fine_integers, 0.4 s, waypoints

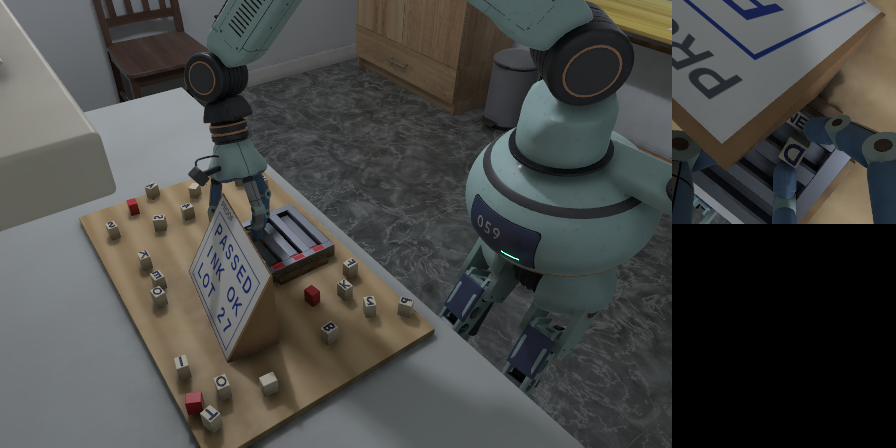R 434 -229 857, 7 37 -93, -3 -93 -37, 36, tips 0 -26 146, 22 13 147, -23 14 146. Base. Camera 723 435 1429, -45 -64 -62, -82 58 0
43378,-22898,85679,-27613,588,-888,3565,0,-2551,14644,2193,1297,14693,-2262,1380,14616,0,0,0

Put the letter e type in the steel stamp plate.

44732,-23967,95093,-27644,2256,-1170,3546,0,-2523,14647,2209,1318,14673,-2262,1312,14667,2,-20,0
